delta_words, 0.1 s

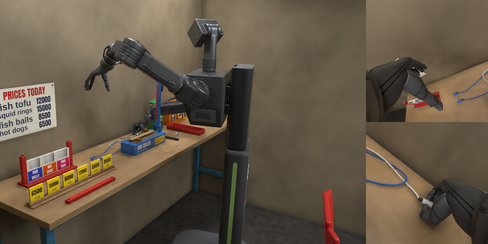R -260 631 1967, -9 96 -25, -95 0 32, 3, tips 15 27 90, 15 47 91, 5 38 53, -9 35 48, -18 35 43. L -391 274 1574, 0 100 0, 97 0 -25, 81, tips 13 10 103, 18 -89 104, 3 -90 105, -11 -90 102, -24 -88 86. Base. Camera 627, 1 26 97, 100 -4 0

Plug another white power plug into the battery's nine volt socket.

R right 1 up 10 tipaway 0 close 2t500508497i501492496m500500500r500500500l500501499 L right 0
